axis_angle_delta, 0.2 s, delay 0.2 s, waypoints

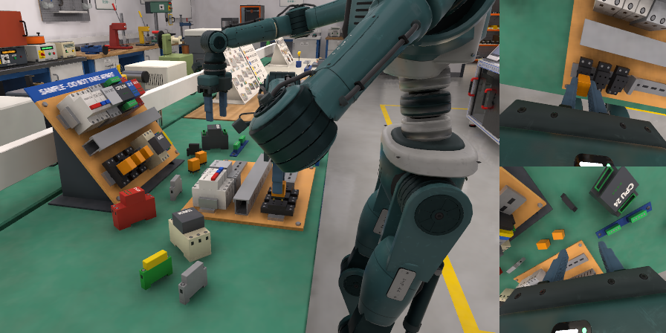R 515 -201 142, -1 0 -100, -32 -95 0, 58. L 275 127 80, 0 0 -100, -1 -100 0, 20. Base. Camera 171 865 420, 21 -91 -37, -98 -22 0

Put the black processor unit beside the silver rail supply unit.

right position: 3.1 -8.6 -0.5; rotation: -0.01 0.00 -1.00 38.7
left position: 0.0 0.0 0.1; rotation: -0.02 0.02 1.00 0.3; gripper: 1.1
base: 0.0 0.0 0.0
